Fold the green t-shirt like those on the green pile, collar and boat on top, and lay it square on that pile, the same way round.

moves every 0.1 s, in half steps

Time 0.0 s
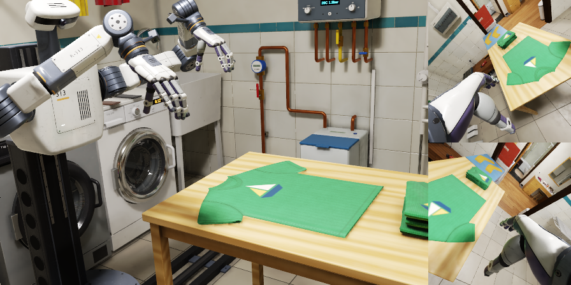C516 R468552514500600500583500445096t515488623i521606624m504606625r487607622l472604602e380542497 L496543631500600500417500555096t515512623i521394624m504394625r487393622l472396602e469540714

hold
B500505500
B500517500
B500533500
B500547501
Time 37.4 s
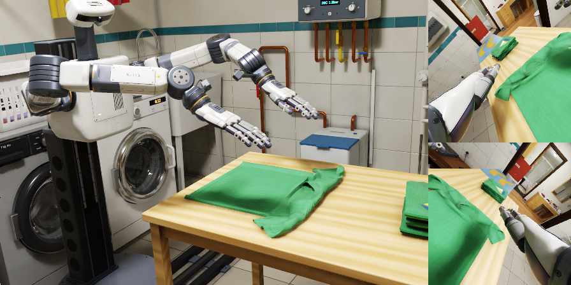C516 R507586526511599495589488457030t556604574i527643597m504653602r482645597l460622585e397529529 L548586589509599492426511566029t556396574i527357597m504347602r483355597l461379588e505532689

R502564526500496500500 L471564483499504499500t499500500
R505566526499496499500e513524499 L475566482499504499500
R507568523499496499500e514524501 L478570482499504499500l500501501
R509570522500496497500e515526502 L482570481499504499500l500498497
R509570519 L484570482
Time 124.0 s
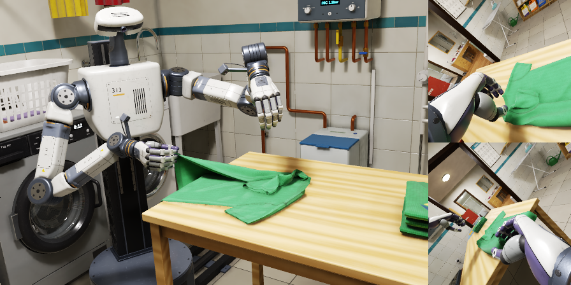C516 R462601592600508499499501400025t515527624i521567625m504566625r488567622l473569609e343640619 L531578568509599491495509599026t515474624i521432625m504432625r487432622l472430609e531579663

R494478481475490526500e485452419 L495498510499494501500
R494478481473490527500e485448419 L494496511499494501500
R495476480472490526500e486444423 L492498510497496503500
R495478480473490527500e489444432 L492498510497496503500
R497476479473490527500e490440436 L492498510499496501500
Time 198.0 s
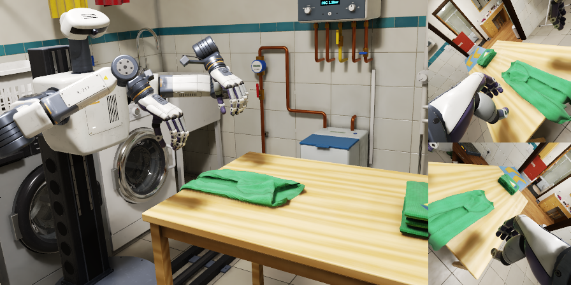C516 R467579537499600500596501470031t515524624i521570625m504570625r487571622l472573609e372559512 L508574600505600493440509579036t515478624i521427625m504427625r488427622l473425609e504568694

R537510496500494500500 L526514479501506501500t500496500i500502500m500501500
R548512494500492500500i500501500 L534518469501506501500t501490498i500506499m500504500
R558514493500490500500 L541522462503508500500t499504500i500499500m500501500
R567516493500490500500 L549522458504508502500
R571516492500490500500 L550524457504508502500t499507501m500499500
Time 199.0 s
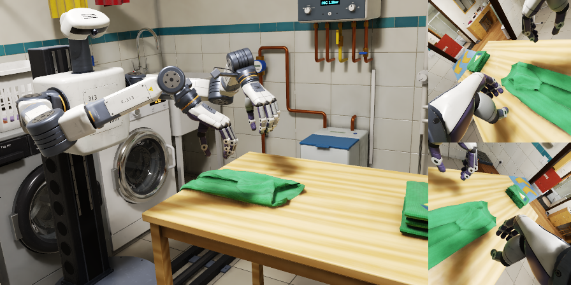C516 R499586533499600500599501488035t515522624i521572625m504572625r487572622l472574609e396562521 L530585580501600499452502588034t515478624i521429625m504429625r488427622l473426609e503571677

R561514493499490499500 L541522462501508501500
R550510495500492497500 L535518468501506501500
R536506497500494500500 L525512477503504500500
R521504497500496500500e516492512 L516508488e495498486
R510502499 L507502493e499494493
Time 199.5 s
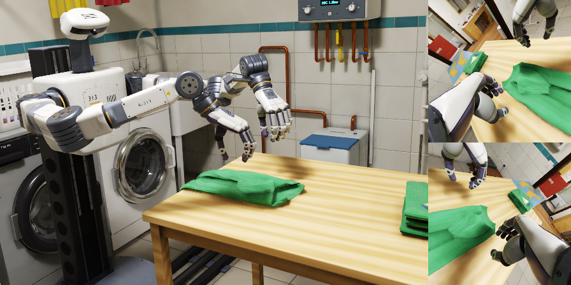C516 R509588532499600500600501494035t515522624i521572625m504572625r487572622l472574609e406562527 L537588574500600500455500590034t515478624i521429625m504429625r488427622l473426609e501570668

Le500496500
hold
hold
hold
R506502500 L502504496500502500500
R513508499500498500500 L506508489
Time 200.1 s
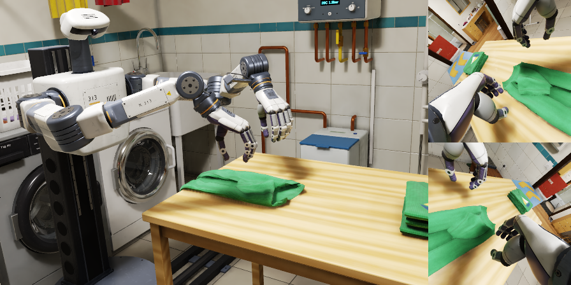C516 R510589532500600500600500494035t515522624i521572625m504572625r487572622l472574609e406562527 L537589573500600500456500590034t515478624i521429625m504429625r488427622l473426609e501569668

R521514500500496500500 L509514481500504500500
R527520500500496500500 L512520475
R531524499499496499500 L514526468500504500500
R535528500499494499500 L514530465500506500500
R534532499499494499500 L514532465499506499500
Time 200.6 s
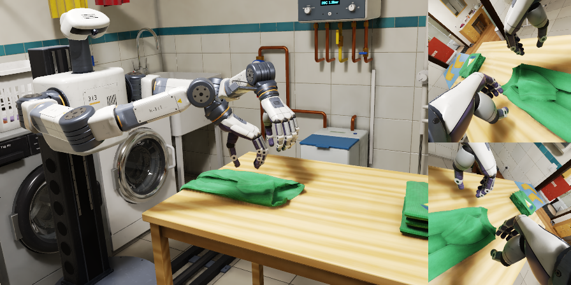C516 R517594532500600500600500498035t515522624i521572625m504572625r487572622l472574609e412564532 L540594566500600500460500591034t515478624i521429625m504429625r488427622l473426609e498570660

R533536500500494500500 L514536468499506499500
R533538500500494500500 L516538470500506500500
R530538500500494500500 L514538471500506500500
R528540498499494499500 L511540474500506500500
R526542498 L510542475499506499500
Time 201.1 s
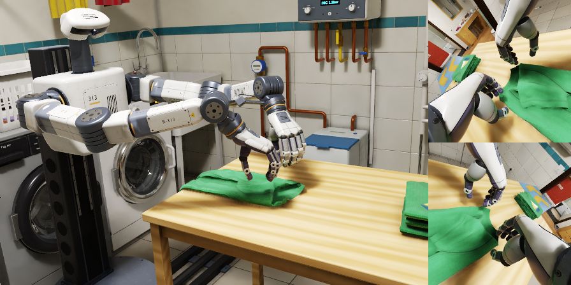C516 R524603532500600500600500503035t515522624i521572625m504572625r487572622l472574609e420567539 L543603559500600500464500593034t515478624i521429625m504429625r488427622l473426609e494571651

R524544500 L509544478
R520542501500498500500 L509544481
R517538501 L506540483
R511534501 L505534487
R508524500 L503522494
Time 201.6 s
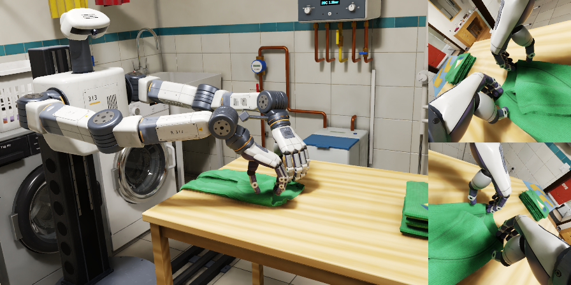C516 R529613532500600500600500505035t515522624i521572625m504572625r487572622l472574609e425570546 L545613555500600500466500594034t515478624i521429625m504429625r488427622l473426609e490572643

R506516500 L502514496
L501506499
hold
hold
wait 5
R500502500 L501504501
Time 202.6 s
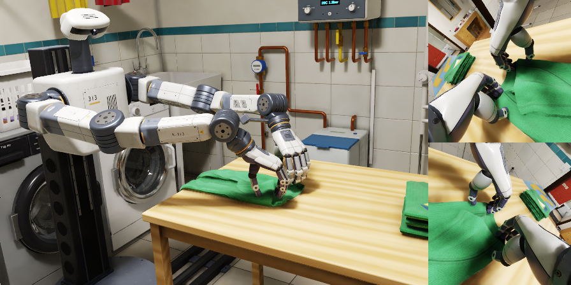C516 R529615532500600500600500504035t515522624i521572625m504572625r487572622l472574609e426571547 L545615554500600500465501594034t515478624i521429625m504429625r488427622l473426609e489573642

R500508500 L501508501
R500512500 L500512500
R500512500 L500512500
R500512500 L500512500501500501500
R499512501 L500510500
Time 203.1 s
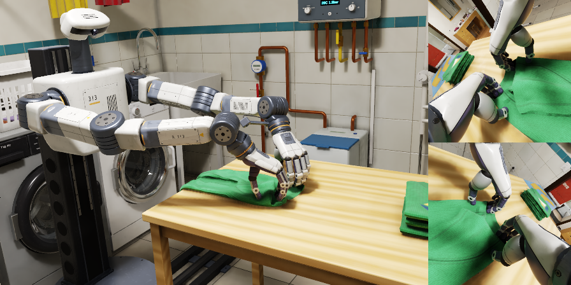C516 R529617532500600500600500504035t515522624i521572625m504572625r487572622l472574609e426572548 L546618555500600500465500594034t515478624i521429625m504429625r488427622l473426609e489574642

R499512501 L499510499
R500512500 L499512499
R500510500 L500510500
hold
hold
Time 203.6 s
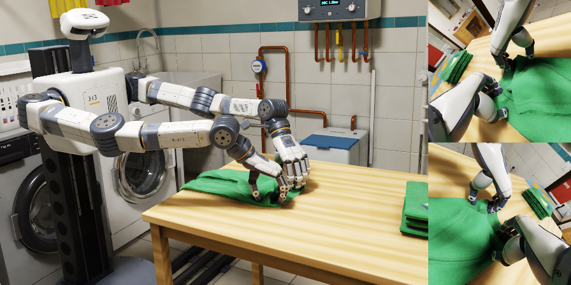C516 R529620532500600500600500504035t515522624i521572625m504572625r487572622l472574609e426573547 L545620555500600500465500594034t515478624i521429625m504429625r488427622l473426609e488574641

Rt500499501
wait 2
L501504499
R501506499t500498500 L501506499t501501500
Lt501501501
R501508499 L500508500
